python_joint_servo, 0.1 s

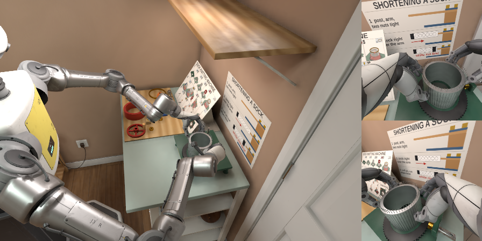R joints 48 48 -59 97 47 -29 72, 731 -95 138, 1 67 -75, 99 9 10, 53, tips 13 14 134, 24 84 136, 6 82 135, -11 78 131. L joints 54 39 -67 100 22 -52 98, 722 18 138, 12 -49 -86, -99 -8 -10, 54, tips 13 -15 134, 24 -85 136, 6 -85 135, -11 -82 131. Torso joints 737. Base. Camera 345 -651 898, 30 69 -66, 93 -37 4
right.servo_j([0.835, 0.836, -1.034, 1.695, 0.828, -0.506, 1.265])
right.gripper.move(0.053)
right.move_thumb(0.013, 0.014, 0.134)
right.move_index(0.024, 0.084, 0.136)
right.move_middle(0.006, 0.082, 0.135)
right.move_ring(-0.011, 0.078, 0.131)
left.servo_j([0.945, 0.676, -1.174, 1.750, 0.392, -0.912, 1.716])
left.gripper.move(0.054)
left.move_thumb(0.013, -0.015, 0.134)
left.move_index(0.024, -0.085, 0.136)
left.move_middle(0.006, -0.085, 0.135)
left.move_ring(-0.011, -0.082, 0.131)
torso.move(0.737)
base.move(0.000, 0.000, 0.000)

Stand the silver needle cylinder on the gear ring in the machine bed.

right.servo_j([0.833, 0.857, -1.029, 1.706, 0.844, -0.499, 1.260])
right.gripper.move(0.055)
right.move_thumb(0.013, 0.013, 0.134)
right.move_index(0.024, 0.085, 0.136)
right.move_middle(0.006, 0.084, 0.135)
right.move_ring(-0.011, 0.080, 0.131)
left.servo_j([0.936, 0.698, -1.164, 1.776, 0.393, -0.917, 1.719])
left.gripper.move(0.062)
left.move_thumb(0.013, -0.011, 0.134)
left.move_index(0.025, -0.089, 0.136)
left.move_middle(0.006, -0.090, 0.135)
left.move_ring(-0.011, -0.090, 0.131)
